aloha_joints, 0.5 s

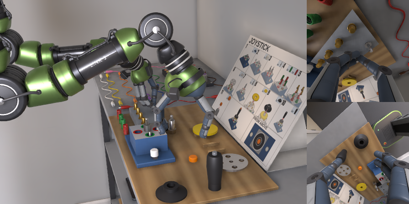R joints 4 4 110 -15 -81 -156, 519 -279 181, -7 3 -100, -86 50 7, 76, tips 0 -47 146, 12 46 147, -12 46 147. L joints -11 -2 94 -36 -56 -112, 548 180 65, 24 -9 -97, 74 67 13, 0, tips 0 8 144, 12 -3 145, -12 -9 147. Torso joints 776. Base. Camera 272 -1111 601, 20 91 -37, 97 -23 -6
[-0.187, -0.040, 1.635, -0.620, -0.969, -1.957, 0.00, 0.000, 0.008, 0.144, 0.012, -0.003, 0.145, -0.012, -0.009, 0.147, 0.077, 0.067, 1.918, -0.263, -1.414, -2.727, 0.61, 0.000, -0.047, 0.146, 0.012, 0.046, 0.147, -0.012, 0.046, 0.147, 0.776, 0.000, 0.000, 0.000]

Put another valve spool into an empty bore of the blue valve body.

[-0.187, -0.043, 1.695, -0.598, -1.014, -1.996, 0.00, 0.000, 0.004, 0.143, 0.012, -0.002, 0.145, -0.012, -0.003, 0.145, 0.077, 0.067, 1.919, -0.263, -1.414, -2.728, 0.61, 0.000, -0.048, 0.145, 0.012, 0.047, 0.147, -0.012, 0.046, 0.147, 0.776, 0.000, 0.000, 0.000]
